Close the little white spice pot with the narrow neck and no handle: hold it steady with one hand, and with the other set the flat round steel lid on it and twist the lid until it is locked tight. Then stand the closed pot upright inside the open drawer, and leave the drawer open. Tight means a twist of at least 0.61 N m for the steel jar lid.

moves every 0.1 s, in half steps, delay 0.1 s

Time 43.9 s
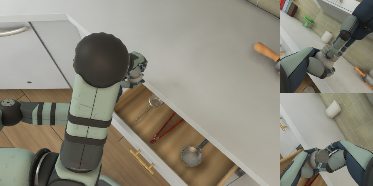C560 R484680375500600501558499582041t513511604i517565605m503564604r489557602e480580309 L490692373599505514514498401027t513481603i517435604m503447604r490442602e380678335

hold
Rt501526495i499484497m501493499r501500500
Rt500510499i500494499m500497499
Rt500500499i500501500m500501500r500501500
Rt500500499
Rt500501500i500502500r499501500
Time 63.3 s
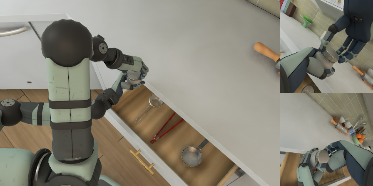C560 R484681372499600504599500510041t513511605i519564605m503564605r490557602e463584322 L491691371599504513513500401024t513480603i517438603m503449604r490442602e380678335

hold
Lm500503498
hold
hold
R500500497497500500500
R500500503494492499500
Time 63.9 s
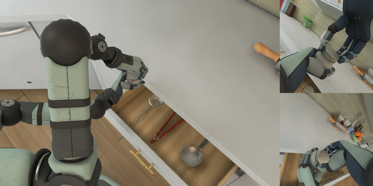C560 R484681372500600504600500508041t513510605i519564605m503564605r490557602e463584322 L491691371599504513513500401023t513480602i517438603m503450602r490442602e380678335

R501498504494488499500
R501498504497488500500 Lt503483497i499509499m501501500
R500498503499490498500 Lt500494499i500503500m500501500
R500498503499492498500 Lt499500500i500501500m500500499
R498498501499496498500 Lt499501500i500501500m500500499r500499500
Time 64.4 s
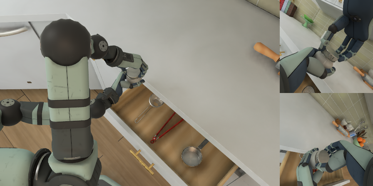C560 R484681374500600500598500520040t515510605i518564605m502564605r490557601e463584322 L490691373599504514514499401026t515481603i517436604m503450603r490442602e380678335

R500498500 Li500501500m500499500r500498500
Lt499500500i500501500m500498500r500498500
Rt503534491m502491498r500501501 Lt499502500i500499500m500496500r500496500
Lt499507500i500494501m500489501r500492500
Lt498512501i501488501m500479502r500489500
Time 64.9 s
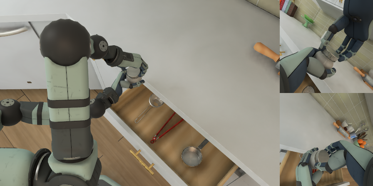C560 R484681374500600500598500521040t517510605i517564605m502564605r490557602e463584322 L490691373599504514514499401032t514484603i517433604m503446603r490438602e380678335

Rt501533491r500499500 Lt499511501i501486501m501479502r500489500
Lt499506501i501488500
Rt499531491 Li501495500m500496500
Li500502500m500501500
Rt498531492r500501500 Li500504500
